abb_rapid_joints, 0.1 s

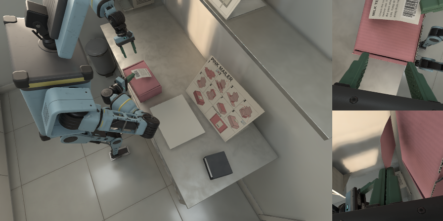R joints 74 21 -115 129 138 88 -172, 354 31 142, 87 48 -15, -17 -1 -99, 0. L joints 131 55 -124 126 -81 45 -21, 396 163 182, 5 -43 -90, -100 -9 -1, 60. Torso joints 453. Base. Camera 235 -677 1071, 19 39 -90, 90 -44 0
T_ROB_R: MoveAbsJ [74.4,21.2,-115.3,128.6,138.1,88.0,-172.1], vmax, fine, tool0;
T_ROB_R: g_MoveTo 0.2;
T_ROB_L: MoveAbsJ [130.9,54.7,-123.6,126.5,-81.5,45.3,-21.3], vmax, fine, tool0;
T_ROB_L: g_MoveTo 59.8;
Set_torso [453.2];
Set_base [0.0,0.0,0.0];

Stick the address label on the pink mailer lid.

T_ROB_R: MoveAbsJ [74.0,21.2,-115.5,127.7,137.7,87.5,-171.4], vmax, fine, tool0;
T_ROB_L: MoveAbsJ [130.0,52.6,-123.2,125.2,-81.7,44.6,-20.3], vmax, fine, tool0;
T_ROB_L: g_MoveTo 19.9;
Set_base [-0.1,0.1,0.0];
